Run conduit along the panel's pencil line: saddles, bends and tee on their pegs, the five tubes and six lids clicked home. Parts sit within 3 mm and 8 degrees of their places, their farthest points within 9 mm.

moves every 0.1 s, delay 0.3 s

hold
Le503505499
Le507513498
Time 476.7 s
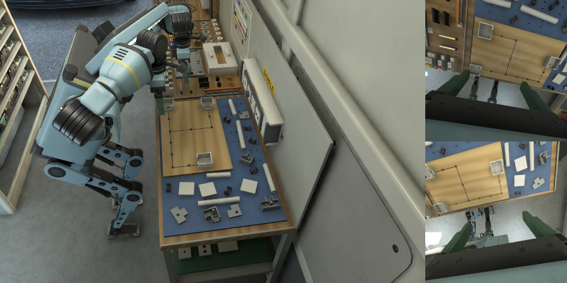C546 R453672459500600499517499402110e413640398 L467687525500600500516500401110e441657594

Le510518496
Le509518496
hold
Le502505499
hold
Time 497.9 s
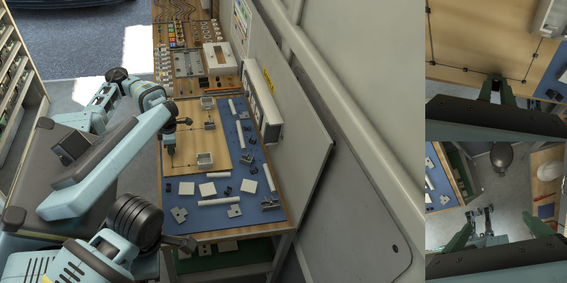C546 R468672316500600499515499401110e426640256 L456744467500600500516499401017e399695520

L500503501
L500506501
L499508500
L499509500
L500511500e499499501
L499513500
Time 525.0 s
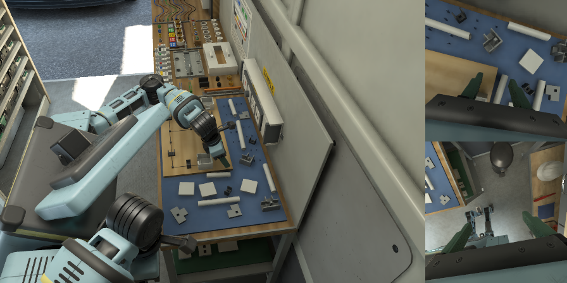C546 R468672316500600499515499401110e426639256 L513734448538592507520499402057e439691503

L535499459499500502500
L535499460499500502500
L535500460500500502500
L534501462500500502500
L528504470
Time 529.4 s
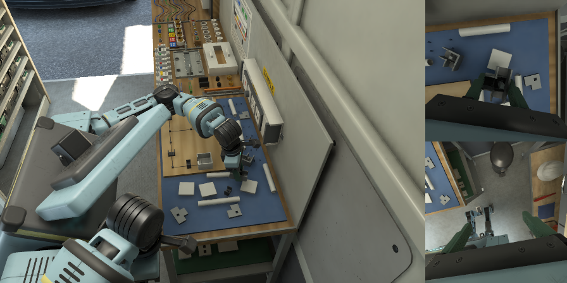C546 R468672316500600499515499401110e426640256 L522733433525597496478501403047e455691486

L462500539499519502500
L461500539499519502500
L461500538499519501500
L461501538499519501500
L461501539499520501500
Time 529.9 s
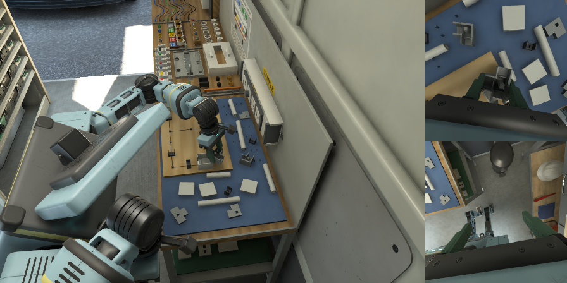C546 R468672316500600499515499401110e426639255 L500733455519597487444500417047e433694507

L462500539498519500500
L461500539498519499500
L461499538498519499500
L462500538498519499500
L462503538498519499500
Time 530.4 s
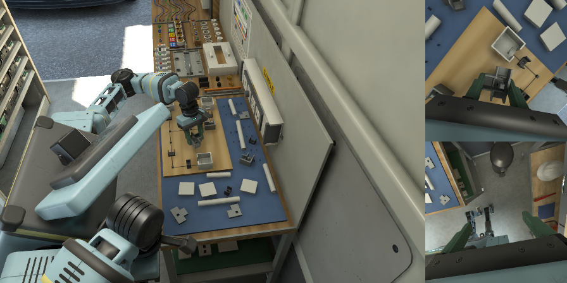C546 R468672316500600499515499401110e426639255 L479733476513597479418498443047e406696519

L463508538498519499500
L469514531498516498500e466501499
L476520523498512499500e474503498
L486519514499507499500e485502499
L494514506e494501500
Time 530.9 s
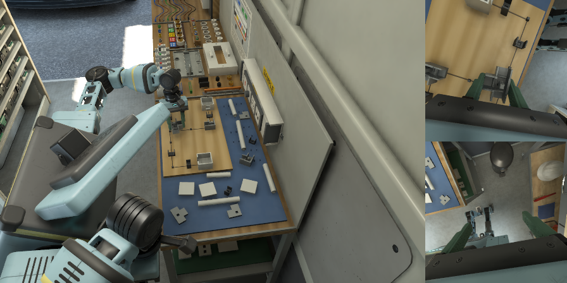C546 R468672316500600499515499401110e426639255 L458736496507596471403500475047e380695521

L499508501500501500500
hold
hold
hold
hold
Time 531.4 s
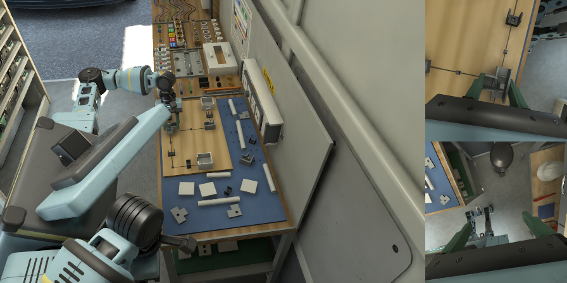C546 R468672316500600499515499401110e426640256 L452743501506595469401501484047e372696520

L500503500
L500506500
L500508500
L500509500
L500511500
L500513500
L500511500
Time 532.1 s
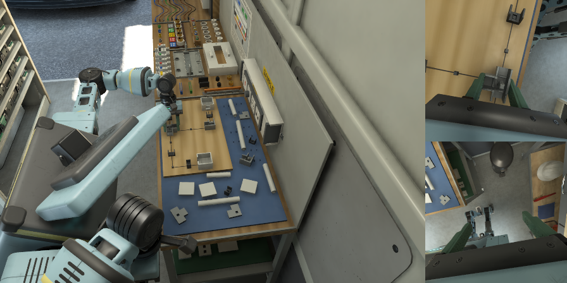C546 R468672316500600499515499401110e426640256 L453746501506595469401501484047e372696520

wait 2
L500506500
L500502500500500500510
L500501500500500500506
L500498500
L500491502
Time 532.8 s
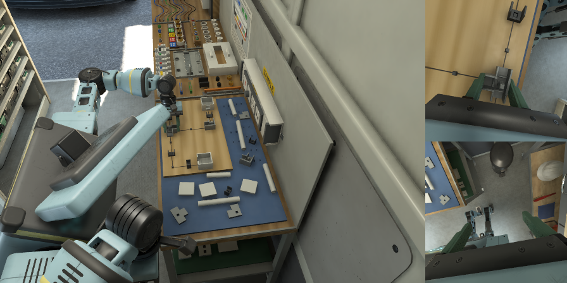C546 R468672316500600499515499401110e426640256 L453747501506595469401501484047e372696520

L500483505
L500473509
L503467510500498500474
L519475505499493498500
L537488499499487497500
